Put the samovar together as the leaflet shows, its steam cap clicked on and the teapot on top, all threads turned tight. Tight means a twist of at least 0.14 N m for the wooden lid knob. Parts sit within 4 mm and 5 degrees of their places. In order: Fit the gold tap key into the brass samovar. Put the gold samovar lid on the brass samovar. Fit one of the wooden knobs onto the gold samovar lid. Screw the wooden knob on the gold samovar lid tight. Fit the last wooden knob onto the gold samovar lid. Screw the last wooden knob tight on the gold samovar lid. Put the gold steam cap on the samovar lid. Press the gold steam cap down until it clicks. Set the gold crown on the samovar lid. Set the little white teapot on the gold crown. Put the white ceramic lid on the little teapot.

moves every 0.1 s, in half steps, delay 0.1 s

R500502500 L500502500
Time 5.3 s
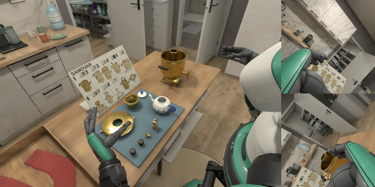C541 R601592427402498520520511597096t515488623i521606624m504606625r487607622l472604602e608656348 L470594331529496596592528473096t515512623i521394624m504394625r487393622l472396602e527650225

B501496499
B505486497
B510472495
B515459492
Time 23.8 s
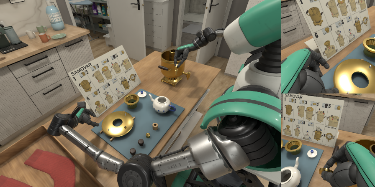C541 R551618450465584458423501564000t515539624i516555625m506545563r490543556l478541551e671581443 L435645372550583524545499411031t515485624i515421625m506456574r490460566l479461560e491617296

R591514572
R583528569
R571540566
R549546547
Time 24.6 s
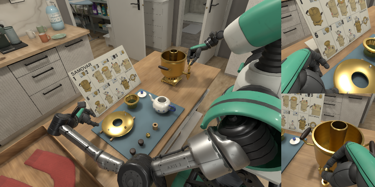C541 R571629467465584457423501564000t515539624i516555625m506545563r490543556l478541551e681582432 L435645373550583524545499411031t515485624i515421625m506456574r490460566l479461560e491617296

hold
hold
hold
R500506498500504498500
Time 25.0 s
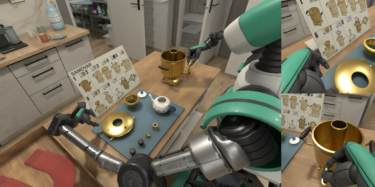C541 R572629467466584457423501564000t515539624i516555625m506545563r490543556l478541551e681582432 L435645373550583524545499411031t515485624i515421625m506456574r490460566l479461560e491617296

R500508498500510496500
R500512498500510496500
R500512498
R500514500500502498500
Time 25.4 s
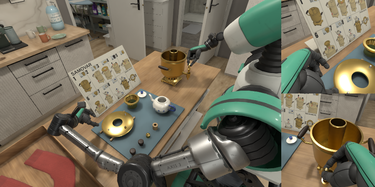C541 R571631467465585459426502568000t515539624i516555625m506545563r490543556l478541551e681581432 L435645372550583524545499411031t515485624i515421625m506456574r490460566l479461560e491617296

R500514500t503510496
R500514500
R500514500
R500514500
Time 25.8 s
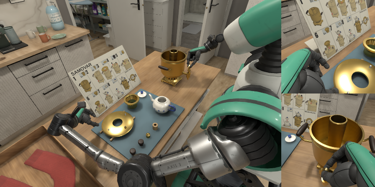C541 R571633467466585460427503568000t516539624i516555625m506545563r490543556l478541551e681581433 L435645373550583524545499411031t515485624i515421625m506456574r490460566l479461560e491617296

R500514500
R500514500
R500514500
R500514500
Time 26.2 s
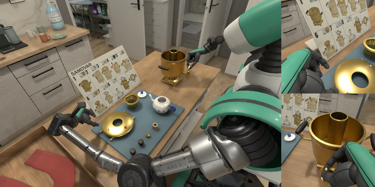C541 R571636467466585460427503568000t516539624i516555625m506545563r490543556l478541551e680581433 L435645373550583524545499411031t515485624i515421625m506456574r490460566l479461560e491617296

R500514500
R500514500
hold
hold
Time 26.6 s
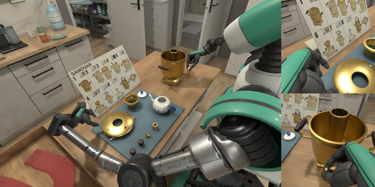C541 R571638467466585460427503568000t516538624i516554625m506545563r490543556l478541551e680581433 L435645372550583524545499411031t515485624i515421625m506456574r490460566l479461560e491617296

Ri502490496
Rt501505499i501495499
R500504500t500499500i500501500
hold
Rt500499500i499502500
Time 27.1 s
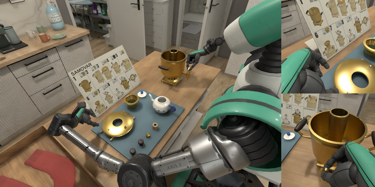C541 R572638467466585460427503568000t516537624i516555626m506545563r490543556l478541551e680581433 L435645372550583524545499411031t515485624i515421625m506456574r490460566l479461560e491617296

Rt500498500i499502500
Rt500497500i499503500
hold
Ri500503500m500500502r500498503l500499503
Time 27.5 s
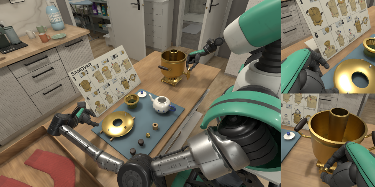C541 R572638467466585460427503568002t516534624i516558625m506545563r490543556l478541551e680581433 L435645373550583524545499411031t515485624i515421625m506456574r490460566l479461560e491617296

Rm500499507r500498506
Ri500502500m500499505r500498506l501497504
Rt499499500m500497505r500500502l501499505
Rm500498504r500500502
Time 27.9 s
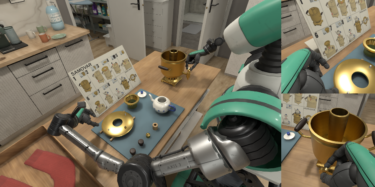C541 R571638467466585460427503568003t516534624i516561625m507543569r490540562l479539556e680581433 L435645373550583524545499411031t515485624i515421625m506456574r490460566l479461560e491617296

Rr500500502
Rm500500502l500500502
Rm500501502r500500502
R502498502t500497500i499502500r500500502 L500506500
R509480509r500500502e507508491 L500520500
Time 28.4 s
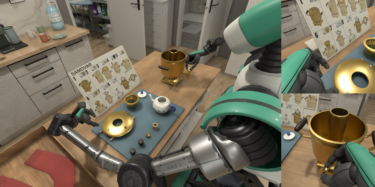C541 R571638467466585460427503568004t515533624i516561625m507542573r490540565l479539559e680581433 L435645372550583524545499411031t515485624i515421625m506456574r490460566l479461560e491617296

R516458516m500501501 L502538500
R519432512500504500500i500501500 L502556500
R508418499500506500500t500497500i500504500 L502564498500500502500
R479418472500508500500t500492500i500509500 L500556498
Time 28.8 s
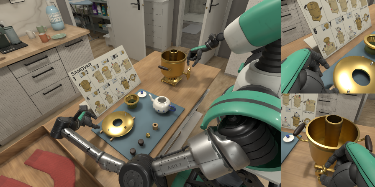C541 R574627469465585461428502569008t515530624i515563626m507543574r490540566l479539560e683581430 L435653373550583524545499411031t515485624i515421625m506456574r490460566l479461560e492620297

R447434448500508500500t500487500i500514500 L500538500
R418460435500508500500t501487500i500513500 L500520500
R402482437500508502500
R393500444500508502500t500496500
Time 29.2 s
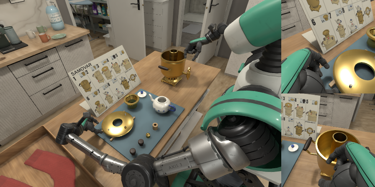C541 R562615459463585463432502573028t515517624i515578626m507543574r490540566l479539560e677579437 L435660372549584524545499411031t515485624i515421625m506456574r490460566l479461560e493621297

R393512448500508502500
R392522452500510502500
R392530452500510502500
R392534452500510502500
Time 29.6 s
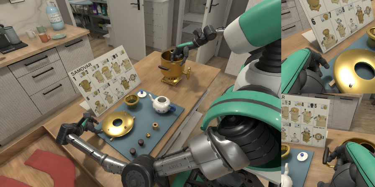C541 R541618449461585465436502577032t515514624i515579626m507543574r490540566l479539560e658583453 L435660372549584524545499411031t515485624i515421625m506456574r490460566l479461560e493621297

R395538451500510502500e378528553
R399542447500510502500e375524541
R403542444500510502500e374522529
R408548440500510502500
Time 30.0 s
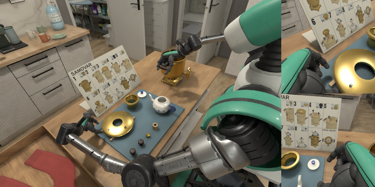C541 R520625439458584467440502580032t515514624i515579626m507543574r490540566l479539560e633589462 L435660372549584524545499411031t515485624i515421625m506456574r490460566l479461560e493621297

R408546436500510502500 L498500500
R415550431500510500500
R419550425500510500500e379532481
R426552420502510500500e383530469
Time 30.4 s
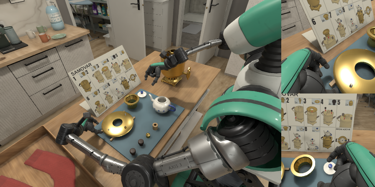C541 R501634425456584469446502584032t515514624i515579626m507543574r490540566l479539560e608596461 L435660372549584524545499411031t515485624i515421625m506456574r490460566l479461560e493621297

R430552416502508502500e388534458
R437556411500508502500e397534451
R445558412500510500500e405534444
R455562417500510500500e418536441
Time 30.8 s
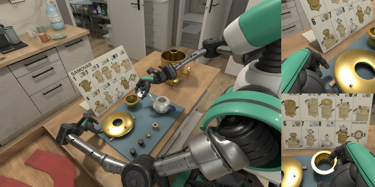C541 R487645408453584472450501587032t515514624i515579626m507543574r490540566l479539560e586604451 L435660372549584524545499411031t515485624i515421625m506456574r490460566l479461560e493621297

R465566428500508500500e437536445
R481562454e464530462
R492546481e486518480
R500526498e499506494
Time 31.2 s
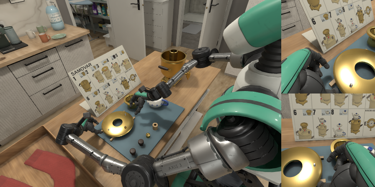C541 R481657396452584475454501589032t515514624i515579626m507543574r490540566l479539560e578610443 L435660372549584524545499411031t515485624i515421625m506456574r490460566l479461560e493622297

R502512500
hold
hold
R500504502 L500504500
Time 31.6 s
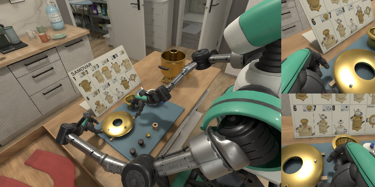C541 R481659396452584475454501589032t515514624i515579626m507543574r490540566l479539560e578611442 L435660372549584524545499411031t515485624i515421625m506456574r490460566l479461560e493621297

R500518502502502500500 L500514498
R502534500 L500526496500498500500
R500546498 L500538496
R496544498 L502540500
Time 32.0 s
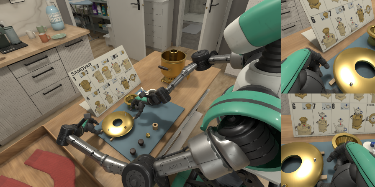C541 R481663396452584476455500589032t515514624i515579626m507543574r490540566l479539560e578613441 L435663372549584524546499411031t515485624i515421625m506456574r490460566l479461560e494622298

R492532497 L508530505
R491518493 L511518507
R487508493e487494493 L515510508
R487506493e487492493 L515506506
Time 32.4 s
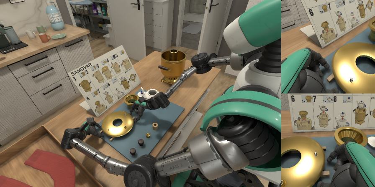C541 R480669395452584476455500589032t515514624i515579626m507543574r490540566l479539560e577615439 L437668373549584524546499411031t515485624i515421625m506456574r490460566l479461560e495625298

R490502495 L510502505
R496502498 L504502502
hold
hold
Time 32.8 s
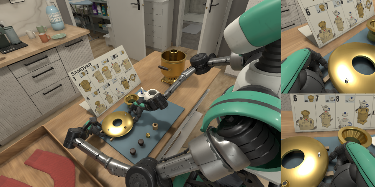C541 R478669394452584476455500589032t515514624i515579626m507543574r490540566l479539560e575615438 L439669373549584524546499411031t515485624i515421625m506456574r490460566l479461560e496625297

hold
R498484498 L502484500t501501501
R498462498 L504462502
R502438504 L511438509
R509426511t502499501e505462527 L520424518
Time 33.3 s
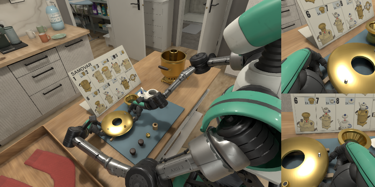C541 R478664394452584476455500589032t514515624i515580625m507543574r490540566l479539560e575613439 L439664374549584524546499411032t514486625i515421625m506456574r490460566l479461560e495624295

R525422529500498502500e522456543 L536422536
R544428545e543458553 L551430552t503499500
R556438560t503500500e560462559 L562440563
R560444565t504501500i501499500e569464556 L565446567t504498500
